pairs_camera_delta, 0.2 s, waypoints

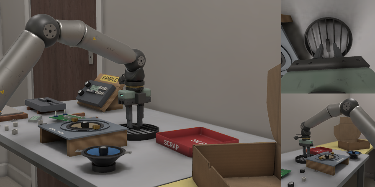R -21 105 1648, 0 99 16, 80 -10 59, 33. Camera 408, 0 -99 -16

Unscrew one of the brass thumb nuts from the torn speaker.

position x=-1 y=-32 z=-6 rotation rx=+0.0 ry=+2.0 rz=+0.3 grip=+3
